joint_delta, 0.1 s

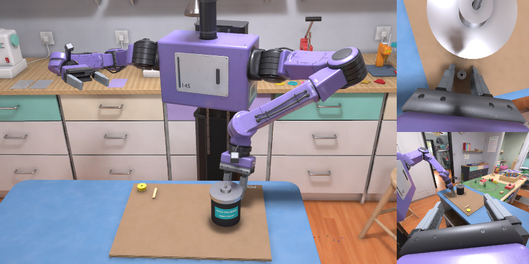R joints 116 133 75 131 0 -83 122, 322 -320 294, 39 91 -12, 91 -37 18, 94. L joints 121 56 40 131 49 64 57, 441 209 39, 34 -3 -94, -10 -100 -1, 38. Torso joints 708. Camera 1386 466 773, -82 -32 -47, -35 94 -3

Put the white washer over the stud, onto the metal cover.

L476491497491478486521500
